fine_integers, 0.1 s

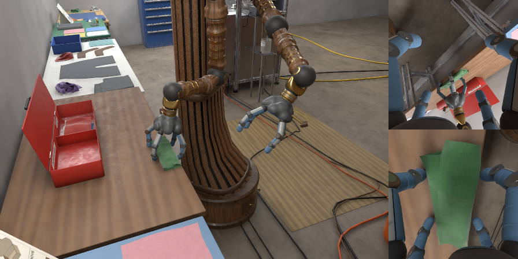R 5 -621 857, -15 -16 -98, 99 4 -16, 138, tips 0 -79 179, 79 0 179, 0 79 179, -79 0 179. L 406 -546 991, -44 -40 -81, 70 -72 -2, 160, tips 0 89 179, 90 0 179, 0 -90 179, -90 0 179. Base. Camera 654 -1505 1599, -42 75 -51, 88 47 -3
507,-62140,85739,21497,22583,-3455,13832,0,-7872,17903,7880,10,17867,14,7920,17892,-7882,4,17904,40620,-54617,99081,25935,10610,-8575,15968,0,8940,17854,8956,9,17893,0,-8988,17872,-9011,-4,17906,0,0,0

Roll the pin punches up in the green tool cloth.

617,-62061,85759,21496,22582,-3523,13382,0,-7712,17905,7590,10,17862,13,7593,17894,-7658,4,17904,40623,-54617,99085,25935,10610,-8576,15949,0,8957,17851,9019,9,17837,0,-8939,17846,-9023,-4,17850,8,17,2
